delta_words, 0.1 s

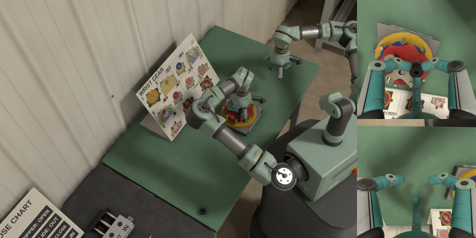R 299 1551 1283, 0 100 0, -89 0 -45, 56, tips 0 -35 137, 31 18 137, -31 18 137. L 113 1590 1094, -1 100 -2, 21 -2 -98, 21, tips 0 18 131, 16 -9 131, -16 -9 131. Base. Camera 1676, -9 82 56, 99 11 0

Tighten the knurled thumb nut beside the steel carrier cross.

R right 0 close 1t500500500i500500500m500500500 L up 2 ccw 3 close 15t500497498i495503497m505503497 B500500500
